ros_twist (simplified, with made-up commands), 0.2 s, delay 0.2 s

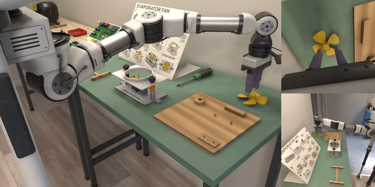R 860 -203 45, -2 1 -100, -100 -6 2, 37. Base. Camera 96 -648 483, 48 73 -48, 82 -57 -6

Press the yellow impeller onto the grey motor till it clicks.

twist: {linear: {x: 0.009, y: -0.004, z: -0.017}, angular: {x: 0.00, y: -0.03, z: 0.00}}
gripper: {position: 0.037}
cmd_vel: {linear: {x: 0.000, y: 0.000}, angular: {z: 0.00}}
